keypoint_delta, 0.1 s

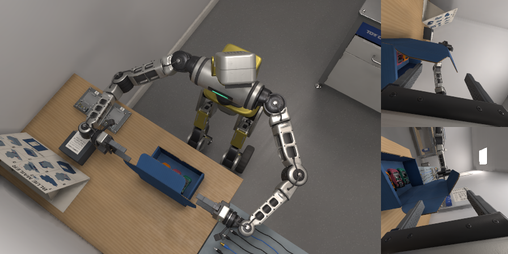R -309 1391 453, 85 0 -53, 1 -100 3, 99. L -3 1392 263, -85 0 53, 1 -100 2, 99. Base. Camera 1615, -3 92 38, 100 3 0

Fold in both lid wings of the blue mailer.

R475500493500500499500500499 L505499473501501501500501500 B500500500
